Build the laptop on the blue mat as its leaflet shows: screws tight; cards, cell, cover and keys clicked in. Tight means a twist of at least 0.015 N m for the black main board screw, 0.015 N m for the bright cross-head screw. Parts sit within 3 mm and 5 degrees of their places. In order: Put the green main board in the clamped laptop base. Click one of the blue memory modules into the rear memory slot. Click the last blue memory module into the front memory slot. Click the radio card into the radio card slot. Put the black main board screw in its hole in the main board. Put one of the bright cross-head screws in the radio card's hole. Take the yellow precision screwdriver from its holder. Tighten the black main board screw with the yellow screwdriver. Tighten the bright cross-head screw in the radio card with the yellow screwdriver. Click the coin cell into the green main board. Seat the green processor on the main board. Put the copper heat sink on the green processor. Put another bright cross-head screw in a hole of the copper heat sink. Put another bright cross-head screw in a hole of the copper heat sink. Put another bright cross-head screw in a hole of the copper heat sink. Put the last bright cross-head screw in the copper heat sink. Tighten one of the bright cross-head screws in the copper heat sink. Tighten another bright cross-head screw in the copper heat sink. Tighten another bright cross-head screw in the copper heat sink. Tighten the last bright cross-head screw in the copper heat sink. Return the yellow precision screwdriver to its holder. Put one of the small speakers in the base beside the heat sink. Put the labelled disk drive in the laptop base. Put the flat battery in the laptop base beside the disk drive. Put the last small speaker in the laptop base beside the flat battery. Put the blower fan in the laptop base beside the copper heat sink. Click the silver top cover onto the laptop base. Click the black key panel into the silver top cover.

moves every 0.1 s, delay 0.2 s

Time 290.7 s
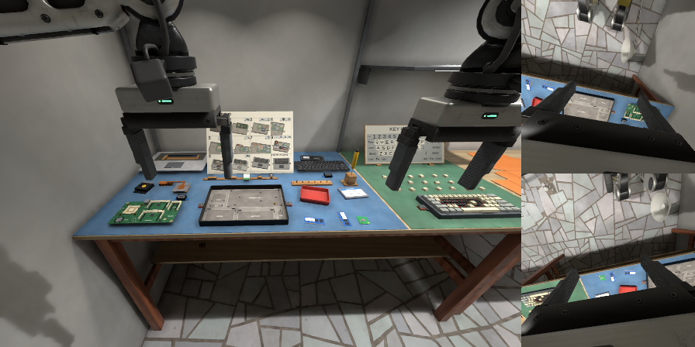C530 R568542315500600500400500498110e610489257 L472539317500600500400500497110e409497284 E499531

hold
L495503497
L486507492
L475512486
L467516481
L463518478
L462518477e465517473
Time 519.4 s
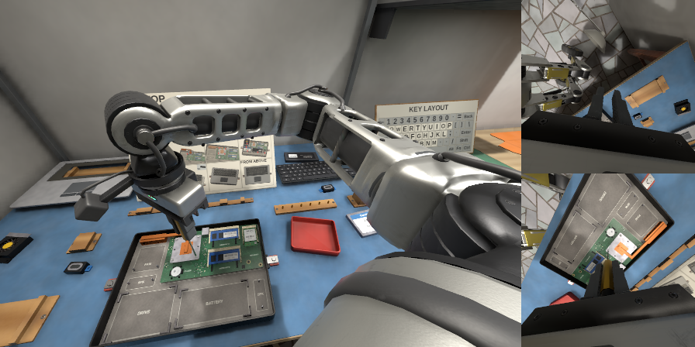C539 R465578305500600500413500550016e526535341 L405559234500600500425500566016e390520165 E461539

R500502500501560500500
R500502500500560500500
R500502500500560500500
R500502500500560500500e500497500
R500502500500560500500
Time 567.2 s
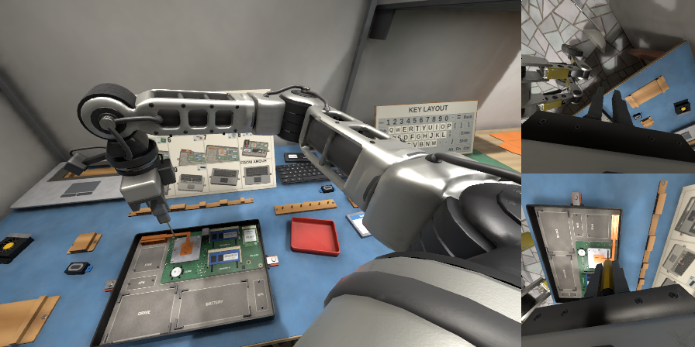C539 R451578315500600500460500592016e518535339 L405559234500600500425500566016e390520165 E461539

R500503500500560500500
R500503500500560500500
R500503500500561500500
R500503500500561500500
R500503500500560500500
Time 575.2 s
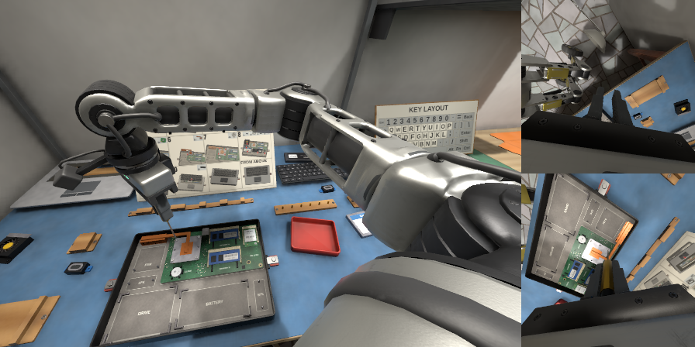C539 R451577315500600500415500553016e518534339 L405559234500600500425500566016e390520165 E461539

R500499500500441500500
R500499500500441500500
R500500500500440500500
R500500500500440500500
R500500500500445500500
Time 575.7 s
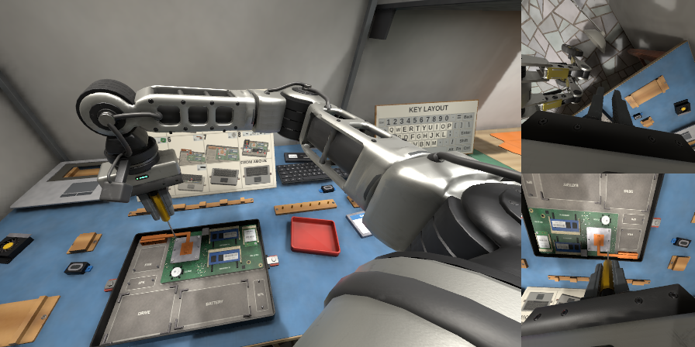C539 R451577315499600500410500457016e518534339 L405559234500600500425500566016e390520165 E461539

R500500500500465499500
hold
R500500500500498500500
hold
hold
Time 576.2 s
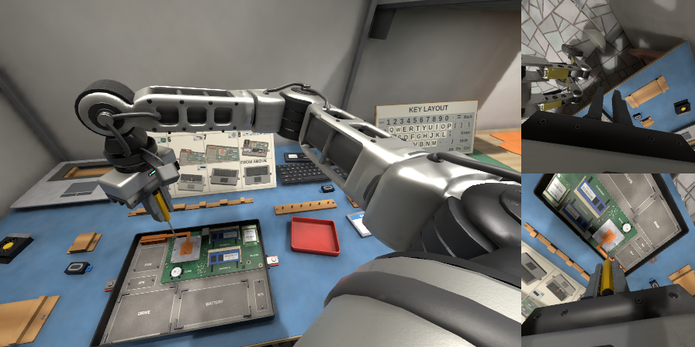C539 R451577315500600500464500407016e518534339 L405559234500600500425500566016e390520165 E461539

R500504500
R500506500500504500500
R500505500500525500500
R500502500500547500500
R500502500500557500500
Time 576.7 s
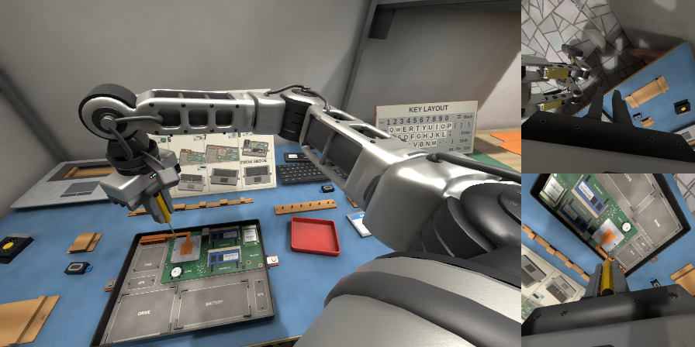C539 R451579315500600500458500409016e518535339 L405559234500600500425500566016e390520165 E461539

R500502500500560500500
R500502500500560500500
R500502500500560500500
R500502500500560500500
R500502500500560500500
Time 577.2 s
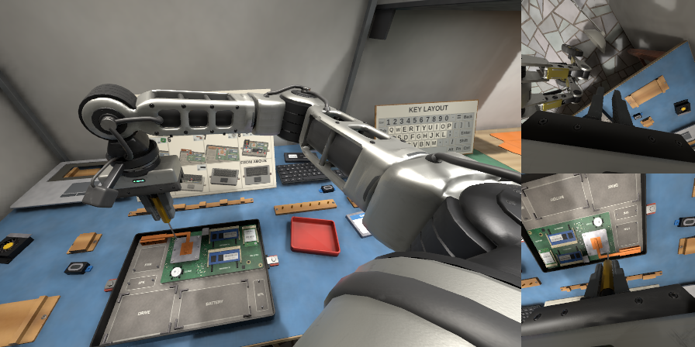C539 R451579315500600500400500493016e518535339 L405559234500600500425500566016e390520165 E461539

R500502500500561500500
R499502500500561500500e500499500
R499502500500560500500
R500502500500560500500
R500502500501560501500
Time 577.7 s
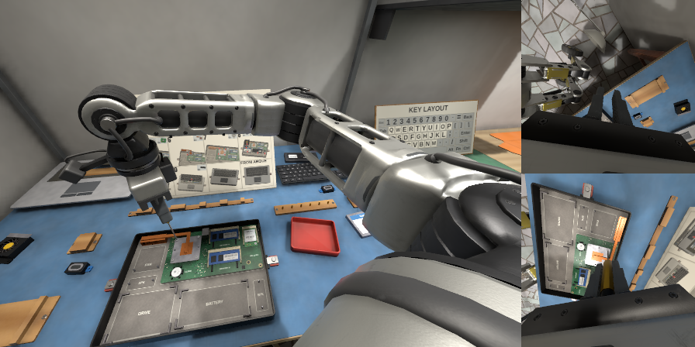C539 R451579315500600500441500581016e518535339 L405559234500600500425500566016e390520165 E461539

R500502500501560500500
R499502500500561500500
R499502500500561500500
R500502500501560500500
R500502501501560500500
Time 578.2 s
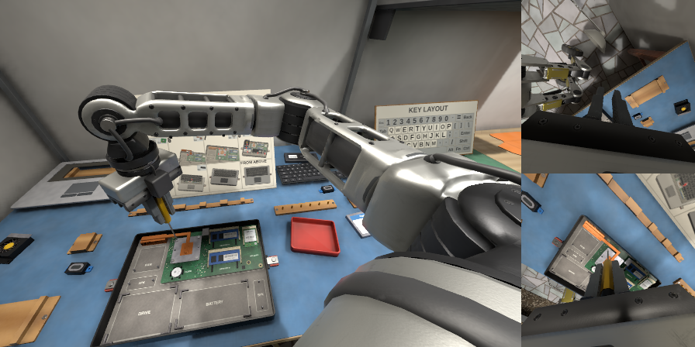C539 R451579315501600500557500582016e518536339 L405560234500600500425500566016e390520165 E461539

R500502501500560500500
R500502501500560500500
R500502501501560500500
R500501500501557500500
R500498501500536500500
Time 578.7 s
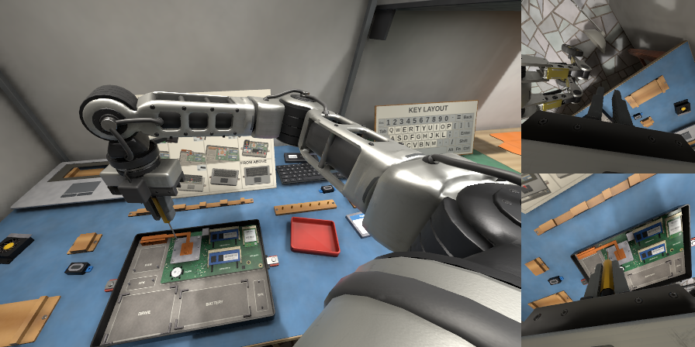C539 R451579315500600499600500497016e518537338 L405560234500600500425500566016e390520165 E461539

R500495501500509500500
R500496500500477500500
R500498499500453500500
R500500500500442500500
R500500500501441500500
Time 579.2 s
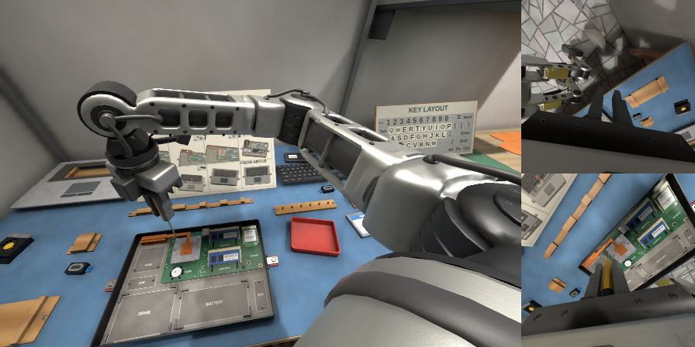C539 R451578315500600500595500468016e518537338 L405560234500600500425500566016e390520165 E461539

R500500500501441500500
R499499500500440500500
R499500500500440500500
R500500500500440500500
R501500500500440500500
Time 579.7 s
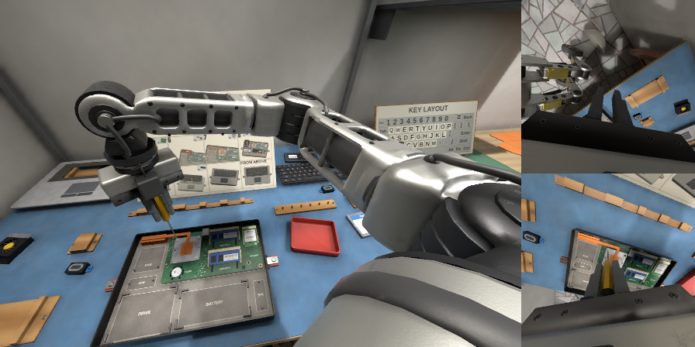C539 R451578315500600500578500563016e518536338 L405560234500600500425500566016e390520165 E461539

R500500500500440500500
R500500500500441500500
R500500500500441500500
R500500500500440500500
R500500500500440500500
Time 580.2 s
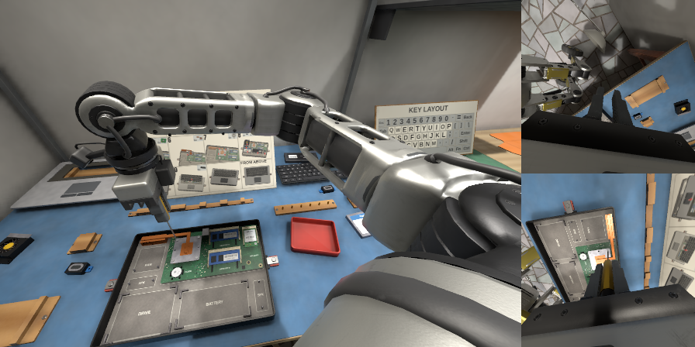C539 R451578315500600501467499594016e518535338 L405560234500600500425500566016e390520165 E461539

R500500500500440500500
R500500500500440500500
R500500500500440499500
R500500500500440499500
R500500500500440500500
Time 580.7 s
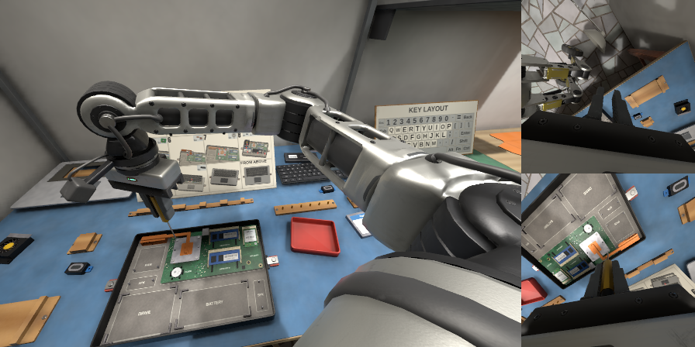C539 R451578315499600500401499511016e518535339 L405560234500600500425500566016e390520165 E461539

R500500500500445500500
R500500500500465500500
hold
hold
R500500500500500500500
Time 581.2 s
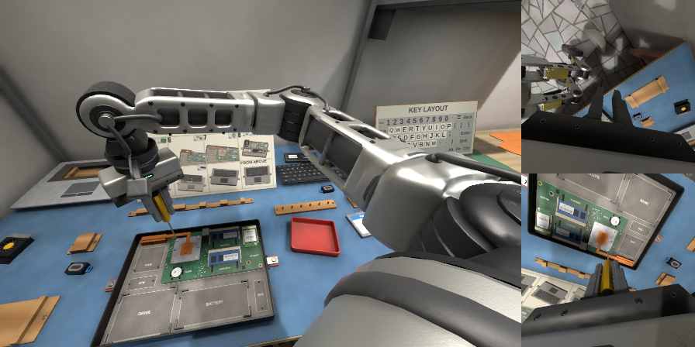C539 R451578315500600500428500431016e518535339 L405560234500600500425500566016e390520165 E461539

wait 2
R500504500
R500507500500504500500
R500505500500524500500
R500503500500546500500
R500503500500556500500
R500503500500558500500
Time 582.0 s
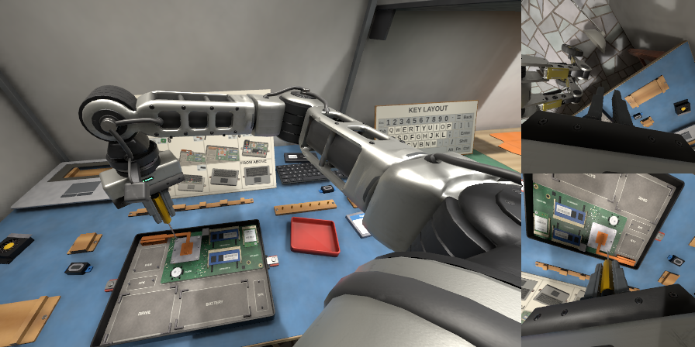C539 R451579315500600500419500442016e518536339 L405560234500600500425500566016e390520165 E461539

R500503500500558500500
R500503500500558500500
R500503500500559501500
R500503500500559501500
R500503500500559500500
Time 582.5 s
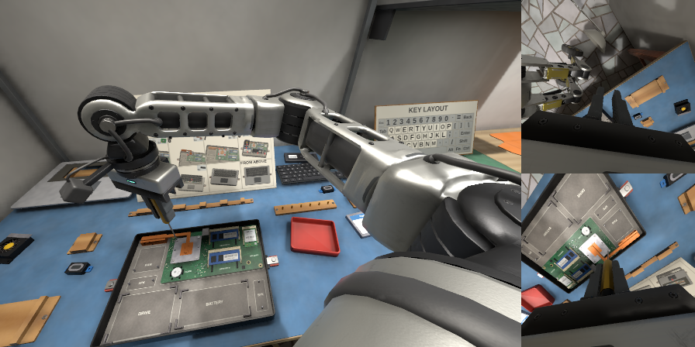C539 R451579315500600500410500543016e518536339 L405560234500600500425500566016e390520165 E461539

R499503500500559500500
R500503500500558500500e500500500
R500503500500558501500
R500503500500559501500
R499503500500559500500
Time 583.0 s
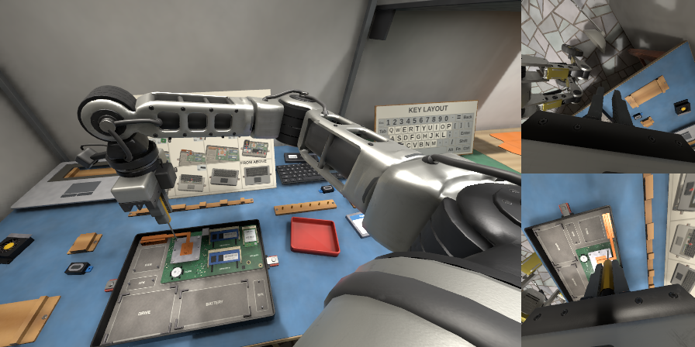C539 R451579315501600500496500600016e518537338 L405560234500600500425500566016e390520165 E461539

R499503501500559500500
R500503501500559500500
R500503501500559500500
R500503501501559500500
R500503500501559500500
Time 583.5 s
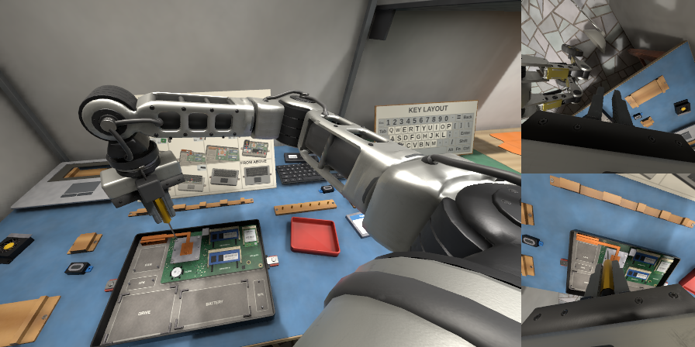C539 R451579315500600499587500550016e518537338 L405560234500600500425500566016e390520165 E461539

R500502501501555500500
R500499501500534500500e499496500
R500496501500513500500
R500495500e501491501
hold
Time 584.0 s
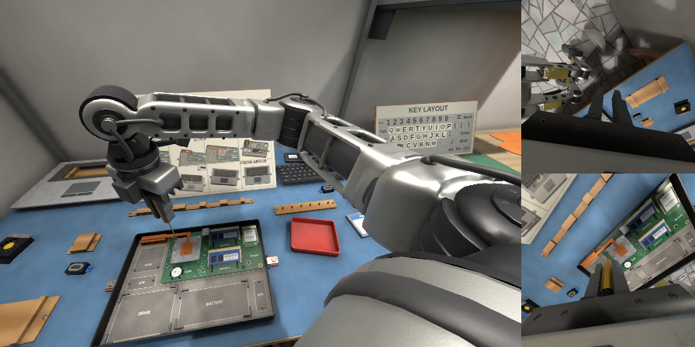C539 R451579315500600500593500462016e518538338 L405560234500600500425500566016e390520165 E461539

R500499500
hold
R500499500500498500500
R501496500500489500500
R502494501500477500500
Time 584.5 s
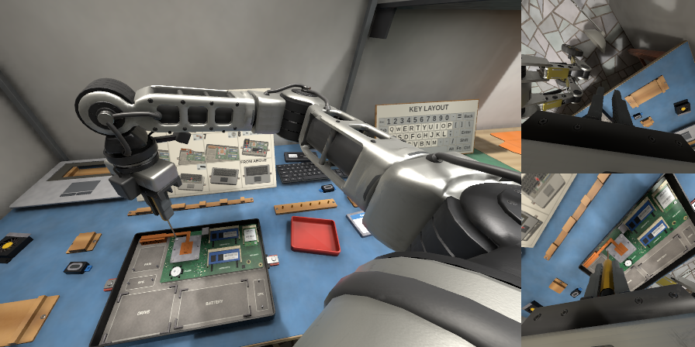C539 R451577315500600500591500458016e518535339 L405559234500600500425500566016e390520165 E461539

R504495501500462500500
R505497501500451500500
R505499501500446500500
R505500500500445500500
R505500500500445500500
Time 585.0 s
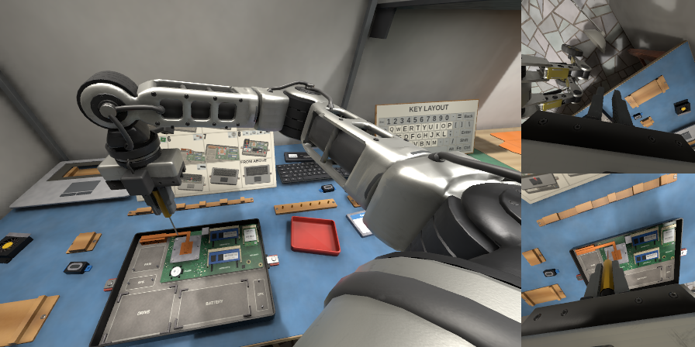C539 R453575315500600500598500520016e519534339 L405559234500600500425500566016e390520165 E461539

R505500501500444500500
R505500501500444500500
R505500501500444500500
R504500501500444500500
R504500501500444500500
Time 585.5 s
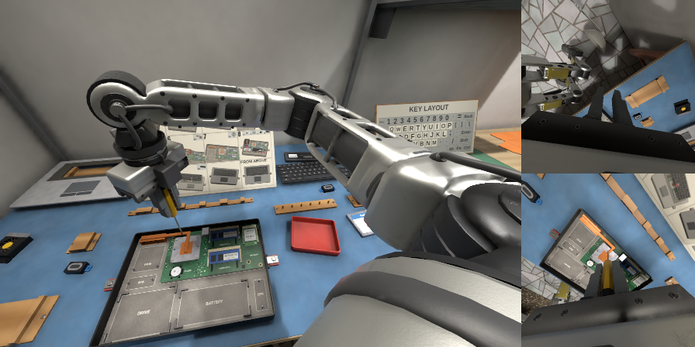C539 R455575316500600500532500595016e522534340 L405559234500600500425500566016e390520165 E461539

R505500501500444500500
R506500501500444500500
R505500501500445500500
R505500500500445500500
R505500500500444500500
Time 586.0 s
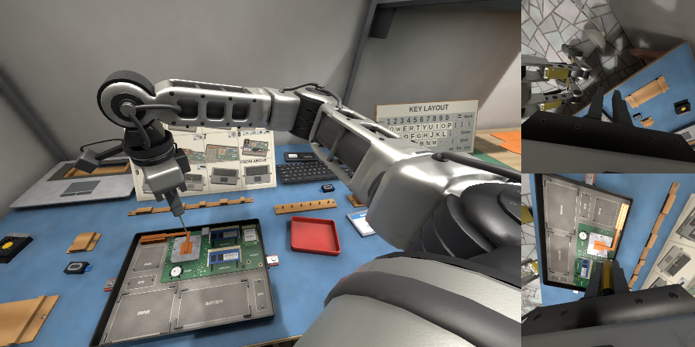C539 R458575316500600500434500575016e524534340 L405559234500600500425500566016e390520165 E461539

R505500501500444500500
R505500501500444500500
R505500501500444500500
R505499501500444499500
R505500501500445499500
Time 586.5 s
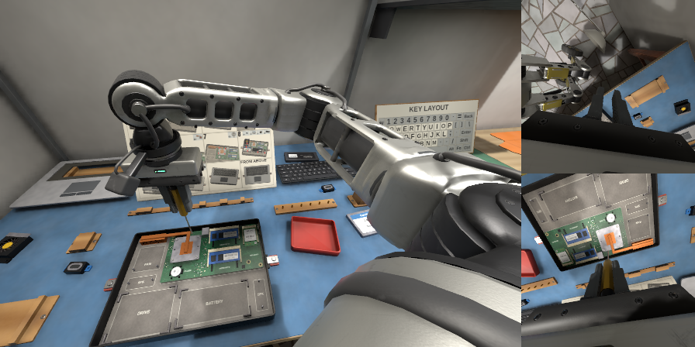C539 R461575317500600500402500480016e527535341 L405559234500600500425500566016e390520165 E461539

R504500501500451500500e505497501
R504500501500459500500
R503501500500470500500
R501504500500481500500
R500503500500491500500
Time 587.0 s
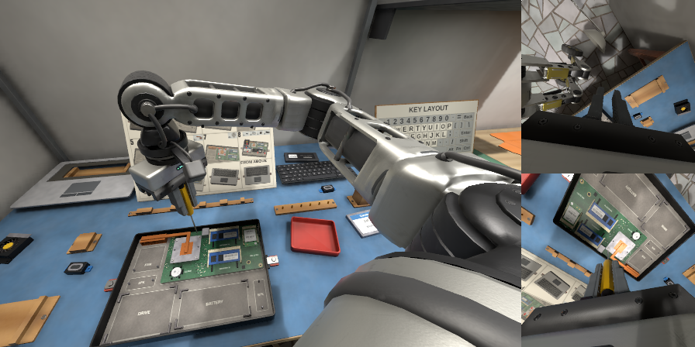C539 R463575317500600500454500411016e529535341 L405559234500600500425500566016e390520165 E461539

R500501500500497500500
hold
hold
R500502500
R500504499
R500506499
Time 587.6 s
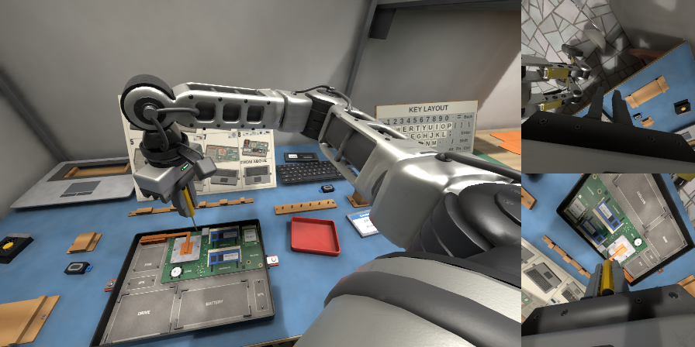C539 R463576317500600500466500406016e530536341 L405559234500600500425500566016e390520165 E461539

R500505500500504500500
R500503500500525500500
R500502500500547500500
R500502500500557500500
R500502500499560500500
